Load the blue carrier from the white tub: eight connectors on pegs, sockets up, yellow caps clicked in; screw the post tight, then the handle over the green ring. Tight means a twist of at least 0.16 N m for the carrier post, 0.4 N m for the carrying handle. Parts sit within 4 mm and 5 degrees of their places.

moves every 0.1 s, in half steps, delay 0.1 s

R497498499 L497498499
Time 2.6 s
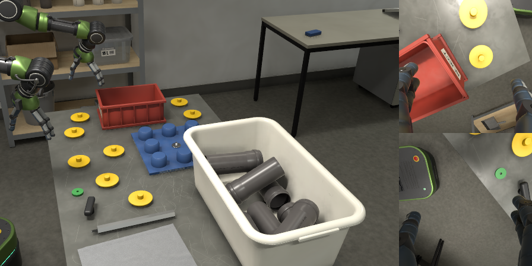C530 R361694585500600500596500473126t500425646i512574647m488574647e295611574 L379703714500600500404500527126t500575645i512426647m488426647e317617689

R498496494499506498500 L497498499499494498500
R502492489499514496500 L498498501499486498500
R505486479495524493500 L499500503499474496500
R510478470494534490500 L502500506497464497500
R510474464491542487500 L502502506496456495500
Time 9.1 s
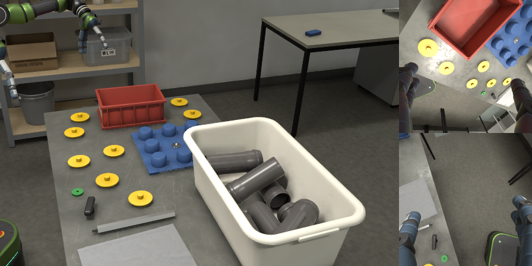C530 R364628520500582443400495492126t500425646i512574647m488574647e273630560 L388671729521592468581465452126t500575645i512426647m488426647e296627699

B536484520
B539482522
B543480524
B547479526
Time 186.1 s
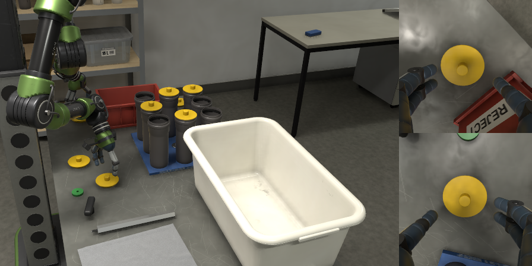C530 R420739600500600500430500571080t500451645i512548647m488548647e383649538 L366739723500600500558500581080t500549646i512452647m488452647e387644639

hold
hold
hold
R499514498t500509500i500492500m500492500 L497514499t500492500i500508500m500508500
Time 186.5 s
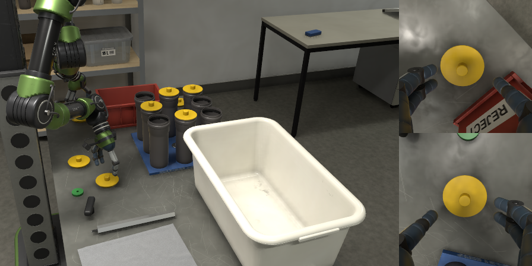C530 R420739600500600500430500571080t500451645i512548647m488548647e383649538 L366739723500600500558500581080t500549646i512452647m488452647e387645639

R499528496t500513500i500488500m500489500 L497528497t500488500i500511500m500512500
R498544494t500513500i500488500m500489500 L498542494t500488500i500511500m500512500
R498548494t500512500i500488500m500488500 L499548496t500488500i500512500m500512500
R498544494t500512500i500488500m500488500 L499544496t500488500i500512500m500512500
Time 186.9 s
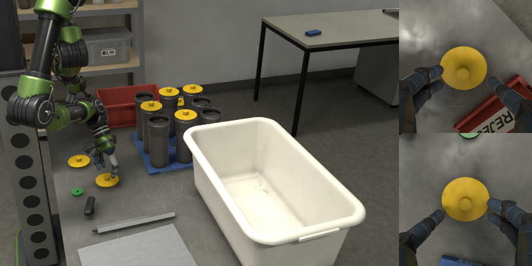C530 R420745599500600500430500571054t500465645i512536647m488537647e383650539 L366745722500600500558500581055t500536646i512463647m488464647e388646641

R499534498t500512500i500488500m500488500 L497536499t500488500i500512500m500512500
R500520500t500512500i500488500m500487500 Lt500488500i500513500m500512500
Rt500512500i500488500m500487499 Lt500487500i500513500m500513500
Rt500511500i500488500m500487499 Lt500488500i500513500m500513500
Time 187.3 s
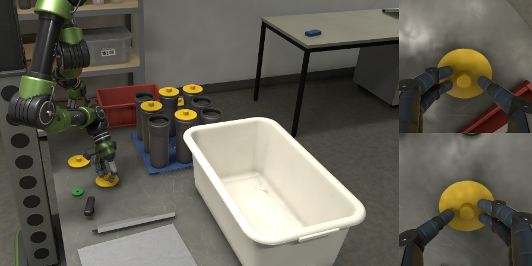C530 R420749598500600500430500571026t500479645i512522647m488522647e383651541 L366749722500600500558500581027t500522646i512478647m488478647e388647643

R498500501t500503499i500497499m500496499 Lt500493498i500506498m500506498
Rt500511496i500491497m500490497 Lt500497500i500504500m500503500
Rt500502500i500498500m500499500 Lt500494498i500505498m500506498
Rt500511497i500491498m500492498 Lt500486494i500511496m500512496
